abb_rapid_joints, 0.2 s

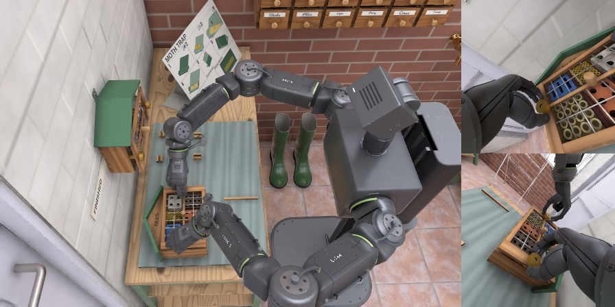R joints 93 28 -97 73 123 -57 -50, 579 -39 918, 0 4 -100, 8 100 4, 29, tips 12 19 105, 19 60 105, 6 60 105, -8 34 55, -18 33 50. L joints 112 36 -121 106 61 -63 91, 577 148 919, 3 1 -100, -98 -18 -4, 29, tips 13 -18 104, 20 -60 105, 6 -60 106, -8 -34 56, -18 -33 51. Torso joints 646. Base. Camera 457 539 1953, -3 -56 -83, -100 4 1
T_ROB_R: MoveAbsJ [92.6,27.9,-96.7,73.4,122.8,-57.2,-50.3], vmax, fine, tool0;
T_ROB_R: g_MoveTo 29.2;
T_ROB_R: Set_thumb [12.5,18.7,104.8];
T_ROB_R: Set_index [19.5,60.4,105.4];
T_ROB_R: Set_middle [5.8,60.5,104.8];
T_ROB_R: Set_ring [-8.3,34.0,55.5];
T_ROB_R: Set_little [-17.6,33.2,50.0];
T_ROB_L: MoveAbsJ [112.5,36.2,-121.2,106.2,60.7,-63.3,91.2], vmax, fine, tool0;
T_ROB_L: g_MoveTo 29.0;
T_ROB_L: Set_thumb [12.8,-18.5,104.2];
T_ROB_L: Set_index [19.8,-60.0,105.3];
T_ROB_L: Set_middle [5.7,-60.2,105.7];
T_ROB_L: Set_ring [-8.0,-33.5,55.8];
T_ROB_L: Set_little [-17.9,-32.9,50.5];
Set_torso [645.7];
Set_base [0.0,0.0,0.0];

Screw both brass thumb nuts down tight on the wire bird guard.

T_ROB_R: MoveAbsJ [92.7,27.9,-96.8,73.4,122.7,-57.2,-50.1], vmax, fine, tool0;
T_ROB_R: g_MoveTo 24.6;
T_ROB_R: Set_thumb [12.5,22.7,104.8];
T_ROB_R: Set_index [19.5,57.4,105.4];
T_ROB_R: Set_middle [4.8,58.5,105.8];
T_ROB_R: Set_ring [-8.4,34.0,54.8];
T_ROB_R: Set_little [-17.4,33.2,50.1];
T_ROB_L: MoveAbsJ [112.3,35.7,-121.0,105.8,60.9,-63.4,91.1], vmax, fine, tool0;
T_ROB_L: g_MoveTo 25.2;
T_ROB_L: Set_thumb [12.8,-20.5,104.2];
T_ROB_L: Set_index [19.8,-56.9,105.3];
T_ROB_L: Set_middle [5.7,-56.2,104.7];
T_ROB_L: Set_ring [-8.0,-33.5,56.0];
T_ROB_L: Set_little [-17.6,-33.0,49.9];
Set_base [0.0,-0.1,0.0];
